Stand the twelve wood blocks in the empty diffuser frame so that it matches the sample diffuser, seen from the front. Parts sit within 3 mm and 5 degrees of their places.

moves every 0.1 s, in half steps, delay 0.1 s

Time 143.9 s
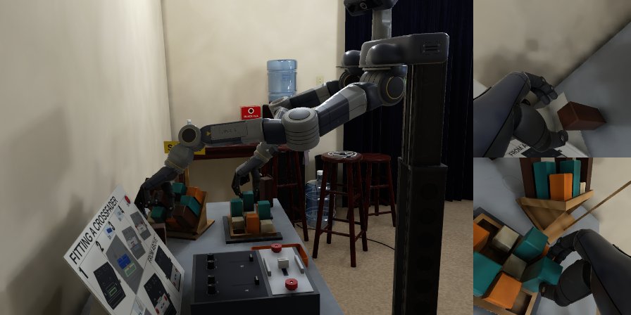C512 R502607587500600501400500492032t515522624i524569625m506569625r490543556l478542551e544541666 L437595511503598479599500512052t515487624i524420625m506420625r490460566l479461559e539537506

R503510500
R501506502t504527492
L504498502
hold
hold
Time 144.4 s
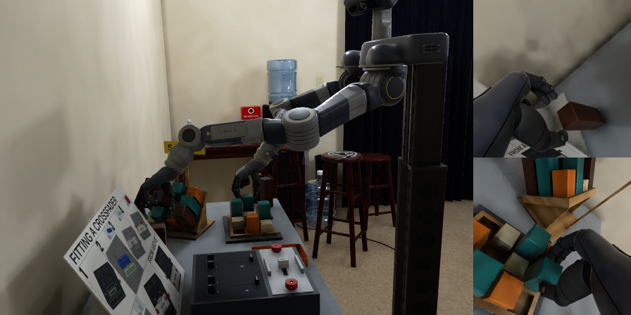C512 R502609587500600501400500492032t515522624i524569625m506569625r490543556l478542551e545542665 L437595511503598479599500512052t515487624i524420625m506420625r490460566l479461559e539537506

Rt503526492m500487496 L503502500
Rt501513497i499493498m500494498 L503518500
Rt500499500i500501500m499500500 L504536502t500496500i499504500m500504500
Rt500499500i500502500m499502500 L504542502t500488500i499512500m500512500
R503498500t500498500i500503500m500503500 L504536502t500488500i500512500m500512500
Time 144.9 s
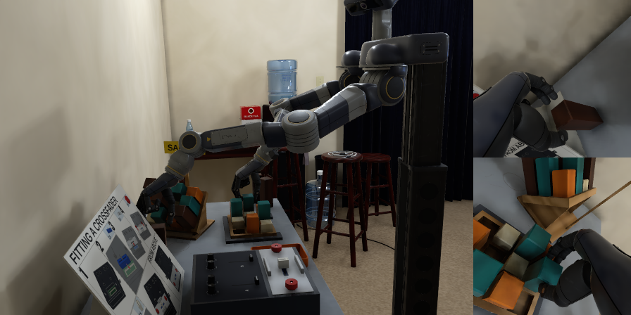C512 R502609587500600501400500492035t515520624i524570625m506570626r490543556l478542551e545542665 L437600511503598479599500512047t515485625i524422625m506423625r490460566l479461559e538539507

Rt500497500i500504500m500504500 L503518500t500489500i500507500m500507500
R502492503t500492500i500508500m500508500r500498502l500499502 L504506502t501492498i500503499m500503498r500500499l500500499
R504466512t500493500i500507500m500507500r500499504e498480514 Lt502479494i499509497m499509496r500500497l500500498
R507440527t500496500r500497504l501498505e499468530 Lt504467488i498515496m499515494l501500497
R514434554r500499505l500499504e511466556 Li498516495m499516494r500500497
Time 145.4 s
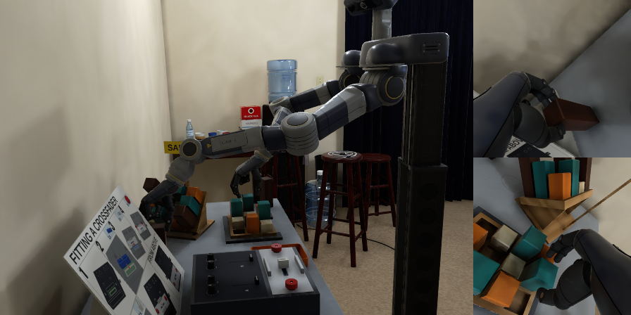C512 R502604589500600500400500492052t515513624i524579625m506579626r490542559l478541553e544540667 L437604510503598479599500512033t515477624i524429625m506429625r490460564l478461558e538541509

R519442580t501501500r500500504l500500503e526468577 L505494504t504467488i498518495m500518494r500500497l501499498
R522458598r500500504l500500502e542472593 L518476512r500500497l500500498
R525474606r500500502e558478597 L532456524r500500497l500500498
R527486609r500500502l501500501e568478594 L553450538501502502500
R527490609r500500502l501500501e579478589 L568450550t503468489i498517496m499517494r500499497l500499498e529498452
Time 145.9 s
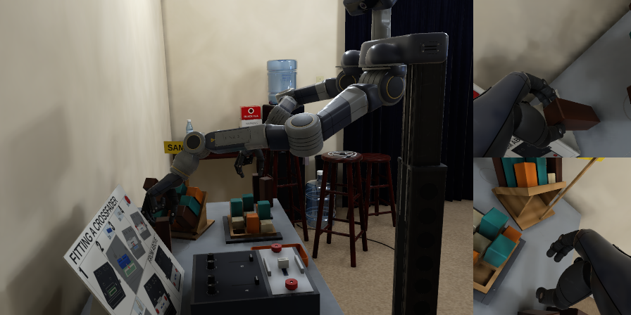C512 R507593612500600500400500492052t515513624i524580625m506580626r490540564l478540558e553533688 L441599514502598479599500512032t515476624i524430625m507430625r490460560l479460554e541541504

R527496609499500498500e587482580 L577458555t503469489m499516494l500499498
R525502606l500499501e590480570 L578462557499502498500t503470490i498516496l500499498
R521510586e575486549 L578468560t503472491i498515496m498515495r499499499
R515516561e554494530 L578470560500502497500t503473491l500499499
R508512531e524494512 L578472557i498514496m499514495r500499499
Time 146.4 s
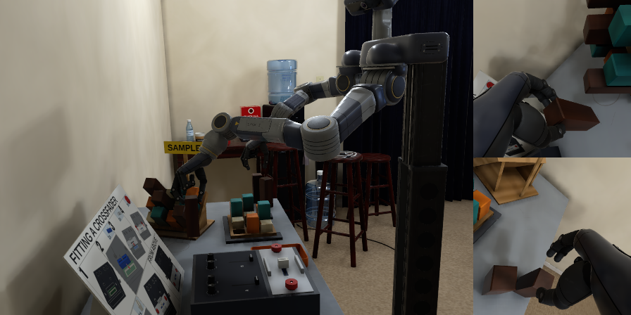C512 R513594639500600499400500492052t515513624i524580625m506580626r490540566l478539559e576528708 L461589529501598479599501510032t515477624i524430625m506430625r490459557l478459552e549542494

L578474557t502474492r500499499
L579476559502502499500r500499499
L579480559
L579494559499502498500e497508510
L575514556e495512514
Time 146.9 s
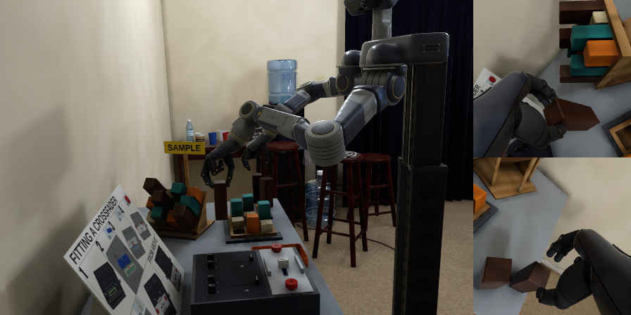C512 R513595641500600500400500492052t515513624i524580625m506580626r490540566l478539559e580527710 L482583545501598480600501509032t515477624i524430625m506430625r490458556l478458551e551545492

L560542545e503526515
L539564531e511534515
L521562515e511528509
R502500499 L510548503
L504524499
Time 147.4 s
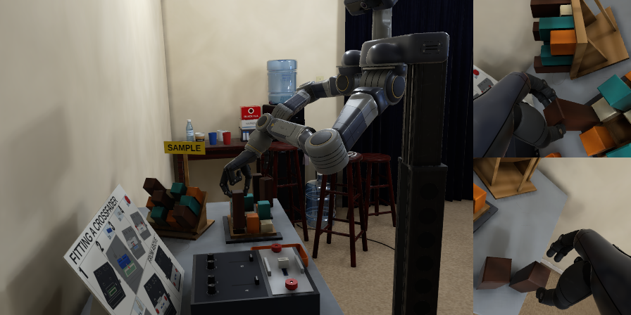C512 R513595641500600500400500492052t515513624i524580625m506580626r490540566l478539559e579527710 L494596554502598479600500508032t515477624i524430625m506430625r490457556l478458551e553551495

L503506500
hold
L502498499500502500500
L502498499
hold
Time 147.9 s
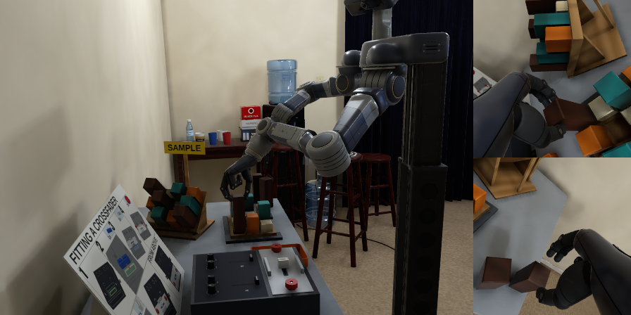C512 R513595641500600500400500492052t515513624i524580625m506580626r490540566l478539559e579527710 L494598554502598479600500508032t515477624i524430625m506430625r490457556l478458551e554553496

hold
hold
L502498499
L500498497
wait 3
L502500499
R502500499 L502502496
L502504496
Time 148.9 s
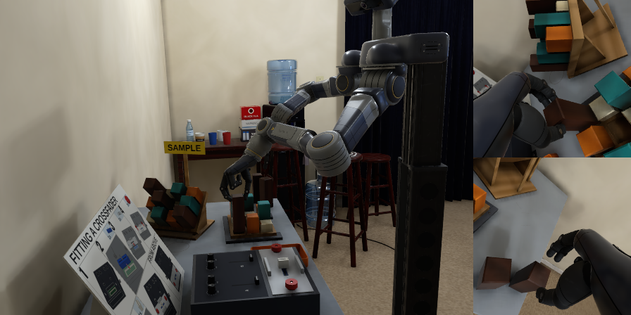C512 R513595641500600500400500492052t515513624i524580625m506580626r490540566l478539559e579527710 L493598554502598479600500508032t515477624i524430625m506430625r490457556l478458551e554553495

R503498498 L502506499
L502508499
R502498499 L503510500
L503510500
L503510500
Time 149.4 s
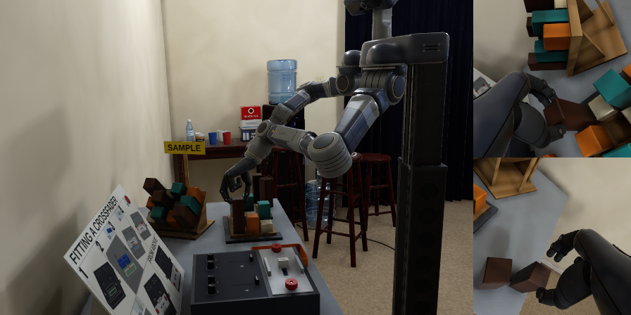C512 R513595641500600500400500492052t515513624i524580625m506580626r490540566l478539559e579527710 L493600553502598479600500507032t515477624i524430625m506430625r490457556l478458551e555554495

L502510499
L502508499
L502504499t501473491r500499500
hold
hold
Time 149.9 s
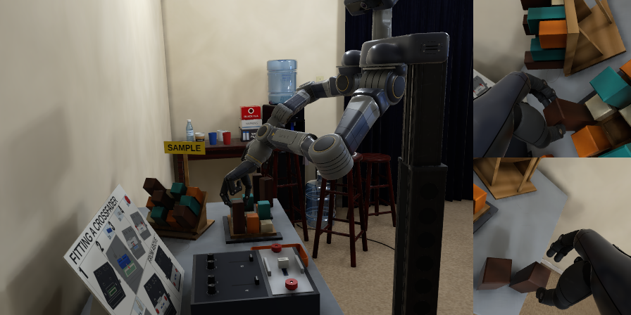C512 R513595641500600500400500492052t515513624i524580625m506580626r490540566l478539559e579527710 L493603553502598479600500507032t515477624i524430625m506430625r490457556l478458551e556555496

R502520499 Lt501480495i499510498m500510497
R502540499t500504500i500496500m500495500 Lt501494499i500503499m500503499
R502544499501500502500t500512500i500488500m500488500 Lt500501500i500499500m500499500
R502536499t500512500i500488500m500488500 Lt500502500i500497500m500498500
R502520499t500510500i500494500m500494500 Lt500502500i500496500m500497500
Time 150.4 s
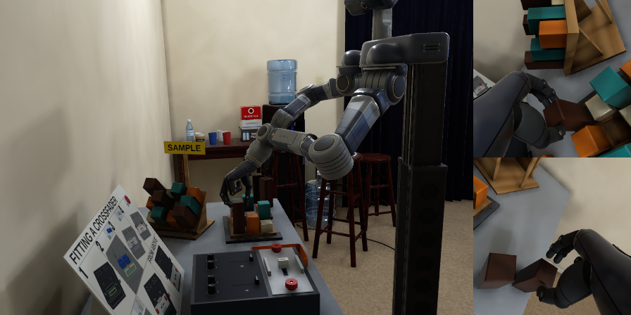C512 R513602641500600500400500492042t515518624i524575626m506574626r490540566l478539559e580532709 L493603553502598479600500508035t514479624i524429625m506429625r490457556l478458551e556555496

Rt500505499i499497499m500497499 L503494498t500504500i500496500m500496500r500501500
R504502499t501518495i498491497m500491496r500500497l501500498 L500470493t501508500i500493500m500492500r500500503l500500503
Rt503530490i498484496m500485494 L492448486503502500500t501506500r500502506l501502505e494476485
R503500500t504534488i498483495m499483493r500500497l501500497 L480440465506504501500r500501504l500501503e505470469
R499496498t504535487i498481495m499482493r500500497 L469442443508506501500r500503504l500502504e520470459
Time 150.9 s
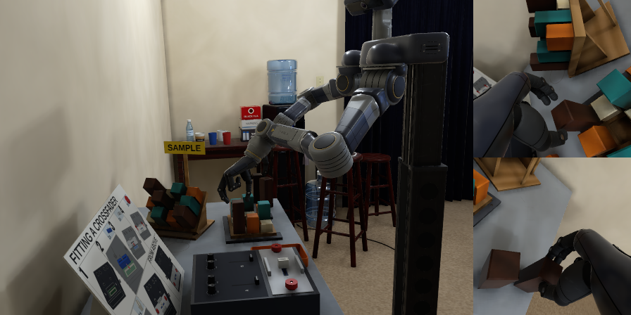C512 R513604641500600500400500492033t515522624i524570625m506570625r490540564l479539558e580534709 L492597552501598480600500507050t515486624i524421625m507421625r490458559l478459554e555552494

R489474488r500500497l501500498e478482494 L460458428513508501500r500502504l501502503e533476454
R474450477t503534488r500500497l500500498e459470488 L453478418513510501500l501501503e538484457
R458440459t503532489i498482495m499483494r500500497l500500498e440468475 L451492412513510501500e539490465
R445440444t503530489i498483495m499484494l500500498e426472460 L452498414513510501500r500499501l500500501e532492472
R442444431t503528491i498485496m500485495r500501497l500501498e421476449 L452504416513508501500t500499500r500499501l500500501e523494481
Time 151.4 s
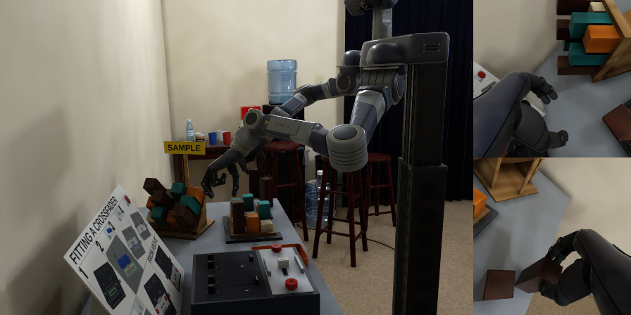C512 R508596636500600500400500492032t515523624i524570625m506570625r490540560l479539554e573529706 L481588533500599490600500499052t515487624i524420625m506420625r490461565l479461559e564547483

R452448424t502527491i498486496m500486495e423480442 L454510420513508501500e515494487
R466452416t502526492m500487495l500501499e428482434 L464514437510508500500
R483454411r499501499l500501499e435486431 L478516456506504501500
R506454409t502525493i499487497e444484432 L492512481504502502500
R528456413m499487496r500501499l500501499e453480438 L499504496
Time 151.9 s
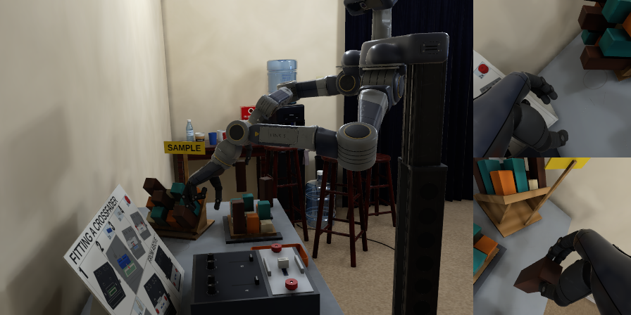C512 R496583614500600500400500492032t515522624i524570625m506570625r490541557l478541552e553524690 L470592515500600500600499492052t515487624i524420625m506420625r490460566l479461560e567545479

R547456419r500502499e461482442
R556458425e466486443
R560476437e472490448
R557498449
R539536469
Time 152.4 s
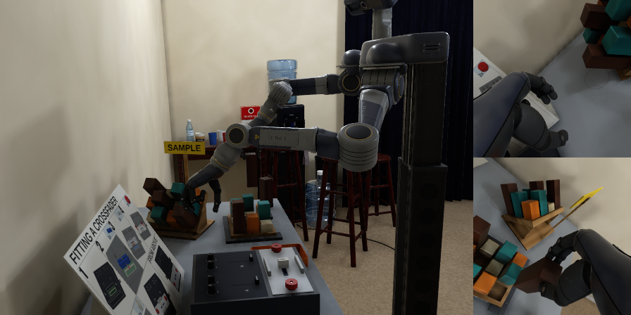C512 R508572593500600500400500492033t515522624i524569626m506570626r490543556l478542551e542519674 L469592514500600501600500492052t515487624i524420625m506420625r490460566l479461560e568546480

R522568486
R509588499e504544495
R504594502e505542494
R502578503e506538495
R504554502e505528496
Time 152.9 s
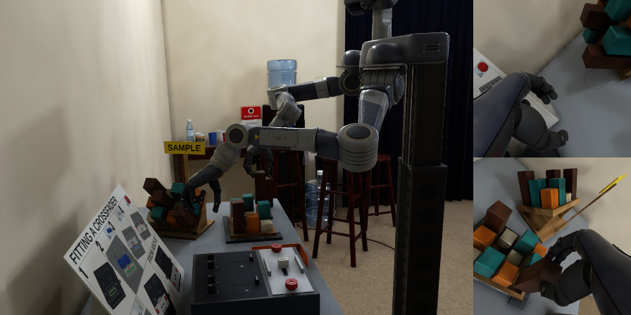C512 R513591588500600500400500492033t515522624i524569626m506570626r490543556l478542551e541528669 L469592514500600500600500492052t515487624i524420625m506420625r490460566l479461560e568546480

R504526502
hold
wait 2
R501498502
hold
L504498505
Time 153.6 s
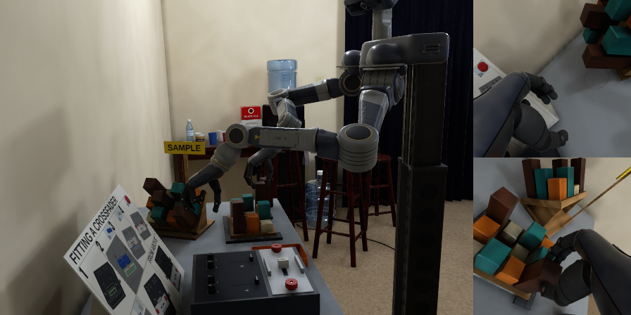C512 R513598588500600500400500492033t515522624i524569626m506570626r490543556l478542551e542532668 L469592514500600500600500492052t515487624i524420625m506420625r490460566l479461560e568546479

hold
hold
hold
R501498504
R499498506
R499502506
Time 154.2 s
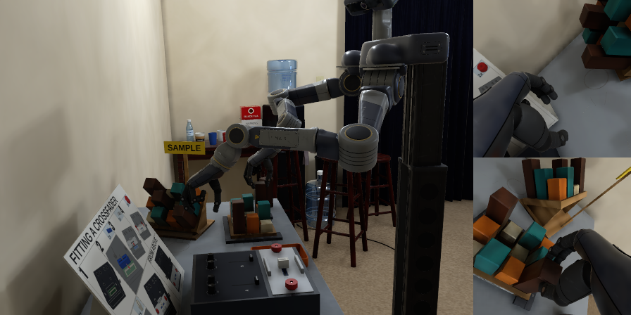C512 R513598588500600500400500492033t515522624i524569626m506570626r490543556l478542551e542532668 L470592514500600501600500492052t515487624i524420625m506420625r490460566l479461560e568546480

R501506504
R502510503
R502510503
R501510502
R501510502
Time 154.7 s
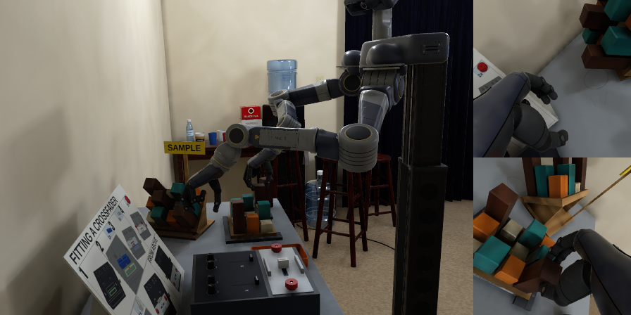C512 R513600589500600500400500492033t515522624i524569626m506570626r490543556l478542551e543533669 L470592514500600501600500492052t515487624i524420625m506420625r490460566l479461560e568546480

R503510500
R504508502
R504506502t503526492i498487496
hold
hold
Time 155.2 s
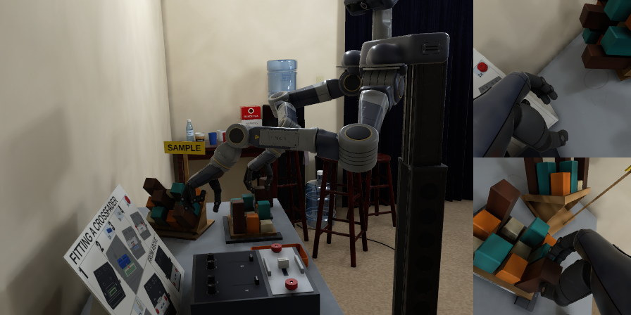C512 R513603589500600500400500492032t515522624i524569625m506569626r490543556l478542551e543535668 L470592514500600501600500492052t515487624i524420625m506420625r490460566l479461560e568546480

Rt503527492i498486497m500487495
Rt504528491i498485496m500486494
Rt502515497i499493499m500493498
Rt499500500i500500499m499500500
Rt500499500i500502500m499502500
Rt500498500i500503500m500503500
R501500502t500497500i500504500m500504500
Rt500493500i500507500m500508500r500499502l500499501
Ri500507500m500508500r500497503l501497503
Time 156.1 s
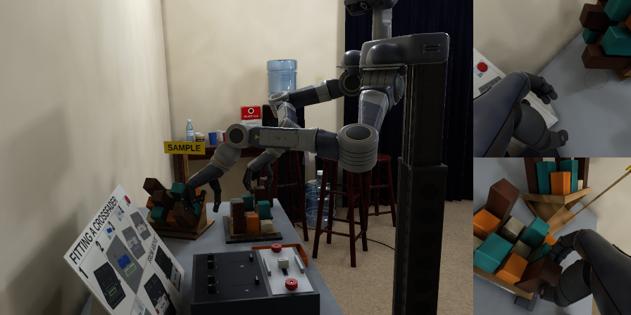C512 R513603589500600500400500492041t515518625i524574625m506574626r490543556l478542551e543535668 L469593514500600501600500492052t515487624i524420625m506420625r490460566l479461560e568546480

Rr500499505l501498505
Rt500499500r500499503
Ri500501500r500500502l500500502
Rr500500502l500500502
Rr500500502
Rr500500502
Rr500500502l501500502
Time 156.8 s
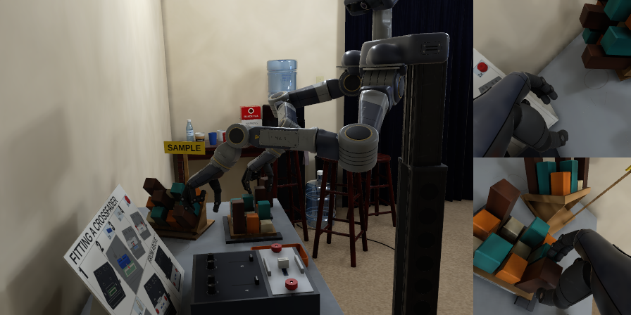C512 R513603589500600500400500492053t515513624i524580625m506581626r490541563l478539557e543535668 L470592514500600501600500492052t515487624i524420625m506420625r490460566l479461560e568546480

R504482505r500500502
R505454511500496500500r500500502l500500502e498470514
R509438530500490500500l500500501e507458544
R515440558500480500500r500499501e526454577
R521458581500470500500e548454601
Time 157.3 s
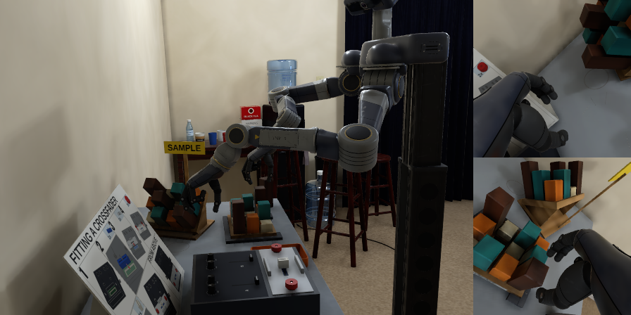C512 R514593593500600500401500487053t515513625i524580625m506581626r490541565l479539559e543530673 L469593514500600501600500492052t515487624i524420625m506420625r490460566l479461560e568546480

R525482593500466500500e569460613
R526500597499466498500e585468607
R526510597499464498500e594464595
R523518582500468500500e583464573
R516524560500478500500e555474542
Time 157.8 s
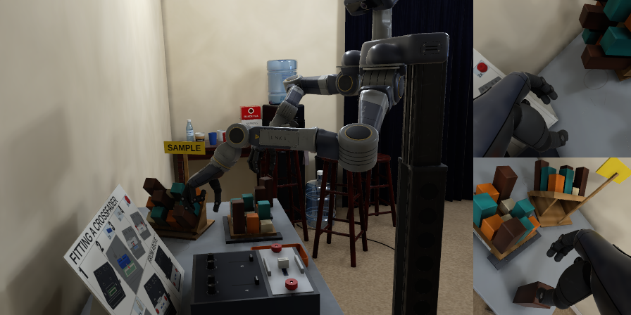C512 R520591618500600500410500457053t515513625i524580625m506581626r490540566l479539559e563519701 L470592515500600500600500492052t515487624i524420625m506420625r490460566l479461560e568546480

R511522536500488500500e530484521
R505510516500494500500e510490507
hold
hold
hold
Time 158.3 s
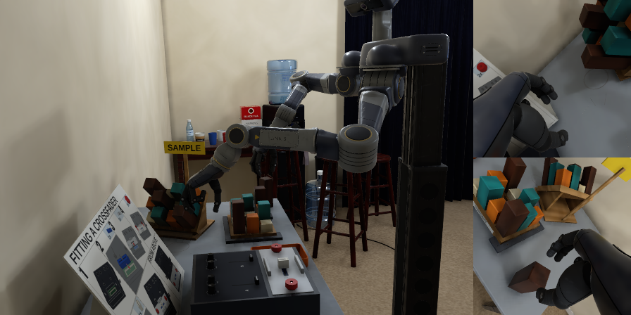C512 R521595625500600500414500449053t515513625i524580625m506581626r490540566l479539559e571515707 L469593514500600500600500492052t515487624i524420625m506420625r490460566l479461560e568547479

R504520499
R503540498t500504500i500496500m501495500
R500546500t500512500i500488500m501488500
R501538502t500512500i500488500m500487500
R501522502t500511500i500495500m500494500
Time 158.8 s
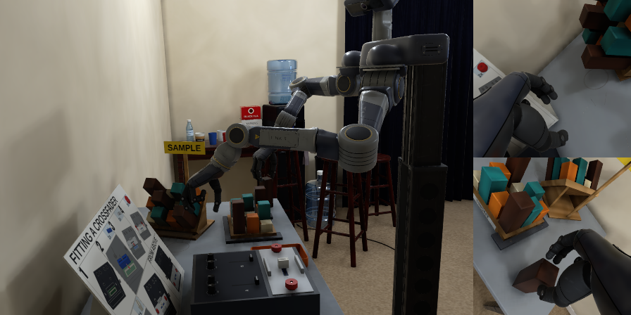C512 R521603624500600500414500449037t515520625i524572626m507573626r490540566l479539559e571522707 L470592514500600500600500492052t515487624i524420625m506420625r490460566l479461560e568546479

Rt500505499i499497500m500497499
Rt502518495i499491498m499491496r500501498l500501498
R503500500t503530489i498484495m499485493r500500497l501500497
Rt503533489i498483495m499484494r500500497l501500497
R500494500t503534488i498482495m500483494r500500497l501500498
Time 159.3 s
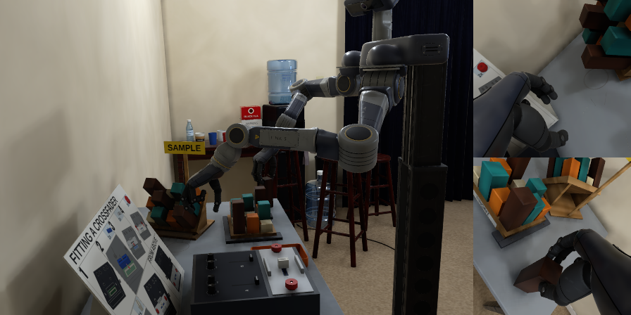C512 R521604624500600500414500449032t515523624i524570625m506570625r490540563l479539557e571524706 L470592514500600500600500492052t515487624i524420625m506420625r490460566l479461560e568546479

R495470496500502500500t503535488i498481495m500482494r500500497l500500498
R486444491500504500500t503534488i498482495m499483494r500500497l500500498e477450489
R466430480500508500500t503532489i498483495m499484494r500500497l500500498
R448428469500512500500t503530490i498485496m499485495r500501497l500501498
R438434459500514500500t503528491i498486496m499486495l500501498
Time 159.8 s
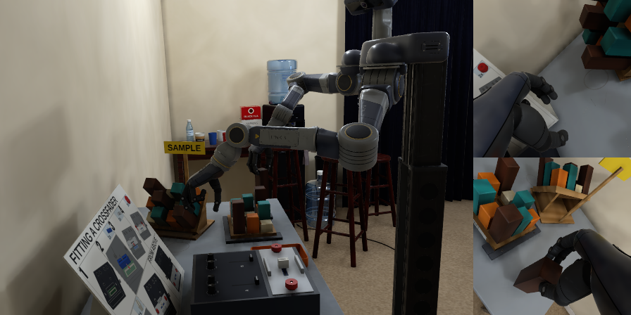C512 R515593621500600500412500453032t515522624i524569626m507569625r490540559l479539554e567516704 L470592515500600500600500492052t515487624i524420625m506420625r490460566l479461560e568546480

R434442449500514500500t503527492i498487496m499487495r500501498l500501498e441470449
R437450440500516500500t503526492e437476437
R444454432498516501500t503525493m500488496r499501499l500501499e440482430
R455458421498518501500t502525493i499487497e442490423
R466460416501518502500e443492411
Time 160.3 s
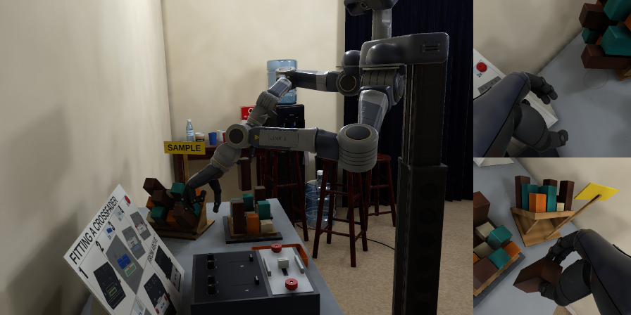C512 R498579605501600500406500466032t515522624i524569625m506569625r490542557l478541551e552509689 L469593514500600500600500492052t515487624i524420625m506420625r490460566l479461560e568546480

R484464410501516502500r500501499e449492406
R499464407501516502500e459488409
R515468408498518501500e466486406
R528476408498518501500e472494404
R535498415501518502500e478504402
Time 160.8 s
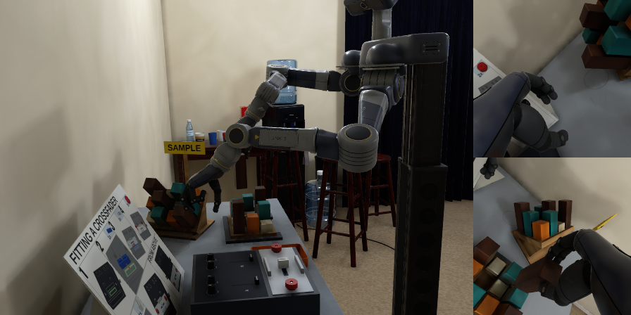C512 R497570580500600500402500482032t515522624i524570626m507570626r490543556l478541551e539506665 L469593514500600500600500492052t515487624i524420625m506420625r490460566l479461560e568546480

R538524426501516502500e485516415
R529556452500510500500e491532440
R517582475e495546462
R510594493498502501500e498552477 Le496498501
R506592501e500548483
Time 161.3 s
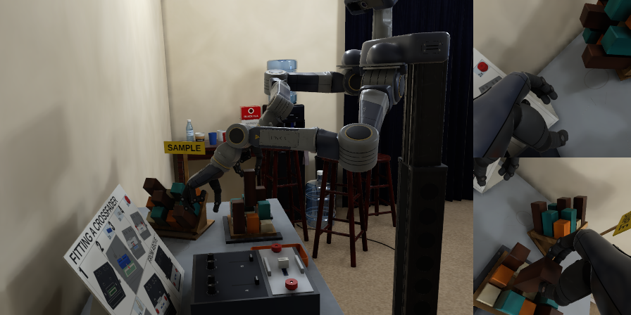C512 R503583565500600500400500492032t515522624i524570626m507570626r490543556l478541551e536512645 L470592514500600501600500492052t515487624i524420625m506420625r490460566l479461560e568546480

R504574502
R501550502
R503524500
R504506502
hold
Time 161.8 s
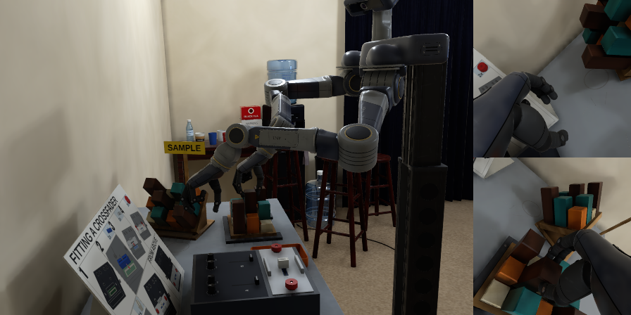C512 R504598565500600500400500492032t515522624i524570626m507570626r490543556l478541551e536521642 L470592514500600501600500492052t515487624i524420625m506420625r490460566l479461560e568546479

R502498503
hold
hold
R502498503
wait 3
R502498503
R504498505
R504502505
R502506503
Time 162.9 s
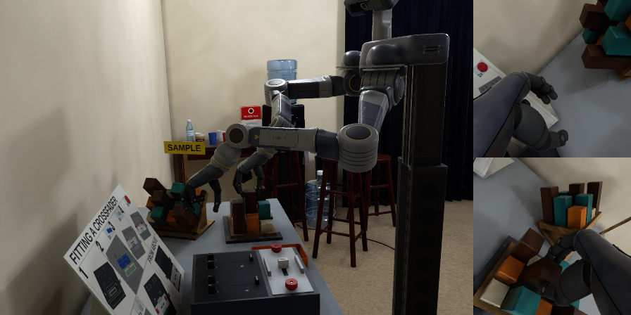C512 R504598565500600500400500492032t515522624i524570626m507570626r490543556l478541551e536521643 L470593514500600501600500492052t515487624i524420625m506420625r490460566l479461560e568546479

R501508502
R503510500
R504510502
R504510502
R502510503
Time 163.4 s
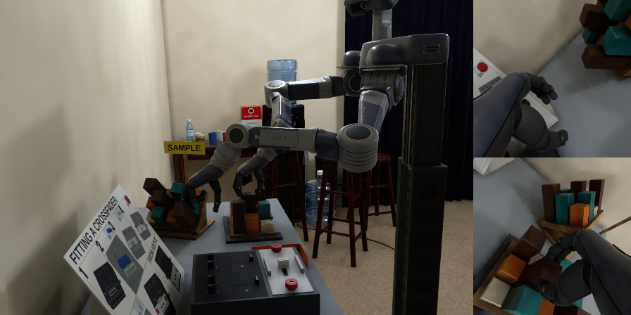C512 R504601566500600500400500492032t515522624i524570626m507570626r490543556l478541551e536523643 L470593514500600501600500492052t515487624i524420625m506420625r490460566l479461560e568546479

R503508500
R503504500
hold
hold
Rt502518496i498491498m499491497
R502498503t501505499i499497499m500497499
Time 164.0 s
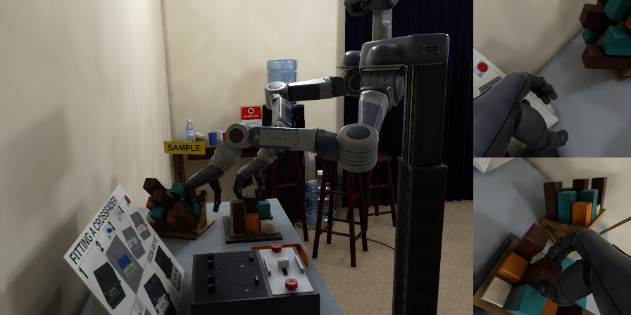C512 R504603565500600500400500492032t515522624i524570626m507570626r490543556l478541551e536524642 L470592514500600501600500492052t515487624i524420625m506420625r490460566l479461560e568546479

Rt500499500i500501500m500501500
Rt500498500i501502500m500502500
Rt500497500i501503500m500503500
R502492503t500496500i500504500m500504500r500500501
R503470508t500493500i499509500m500509500r500497503l501498503e498478504
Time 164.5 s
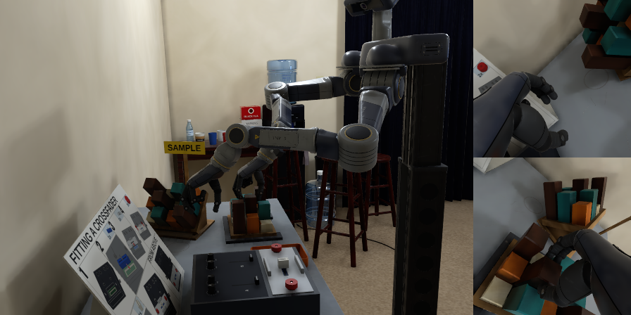C512 R504603566500600500400500492039t515519625i525573626m507573626r490543556l478541551e536524642 L470592514500600501600500492052t515487624i524420625m506420625r490460566l479461560e568546479

R506446518i499507500m500507500r500498506l501498505e497460520
R512432541t500497500r500499504
R519432563t500498500i500502500m500502500r500500503
R523446580t500493500i500507500m500507500r500500502l500500502
R525460588502500499500r500500502e517466582
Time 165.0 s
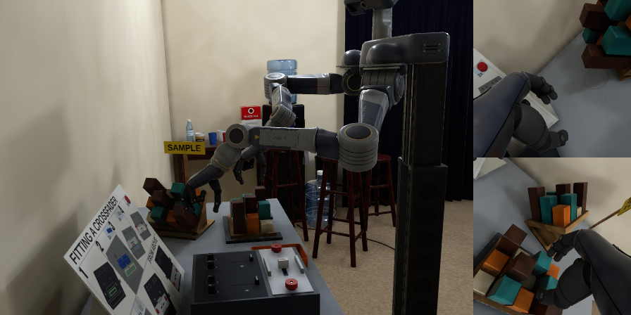C512 R506588576499600499400499492054t515512625i524581626m507581626r490540562l479539556e536515652 L470593514500600501600500492052t515487624i524420625m506420625r490460566l479461560e568546479

R525472593r500500502l500500502e524468584
R528480596r500500502l500500502e532470588
R528482596r500500502e540476589
R525484593r500500502e546478588
R522486578e544482572
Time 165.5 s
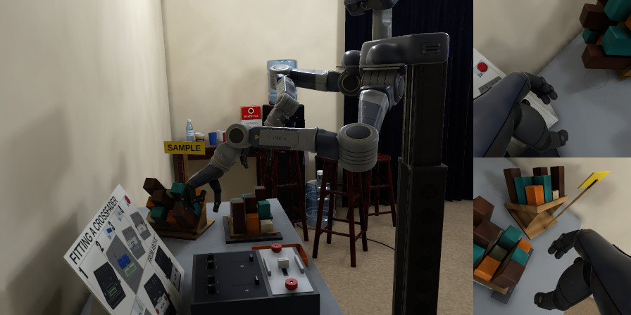C512 R513582601500600500400500492066t515506625i524587626m507587626r490540565l478539559e544507676 L470593514500600501600500492052t515487624i524420625m506420625r490460566l479461560e568546479

R517490557e535484549
R511496529
R504496509
hold
hold
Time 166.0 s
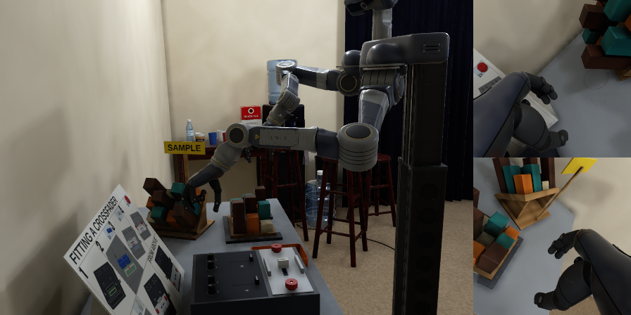C512 R516580611500600500400500492066t515506625i524587626m507587626r490540566l478539559e551504688 L470592514500600500600500492052t515487624i524420625m506420625r490460566l479461560e568546479

hold
hold
hold
hold
hold
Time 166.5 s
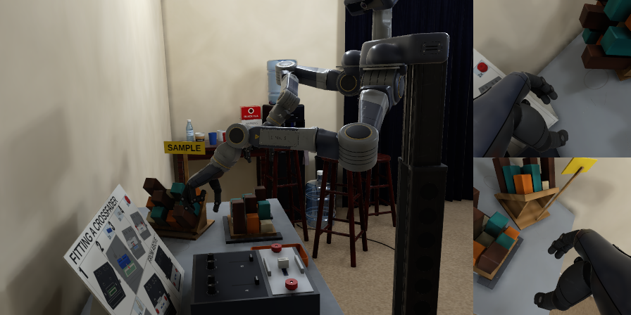C512 R515580611500600500400500492066t515506625i524587626m507587626r490540566l478539559e551504688 L470592514500600500600500492052t515487624i524420625m506420625r490460566l479461560e568546479

hold
hold
hold
hold
hold
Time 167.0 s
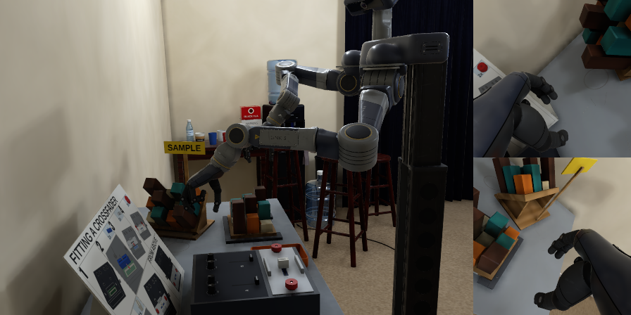C512 R515580611500600500400500492066t515506625i524587626m507587626r490540566l478539559e551504688 L470592514500600500600500492052t515487624i524420625m506420625r490460566l479461560e568546479

done
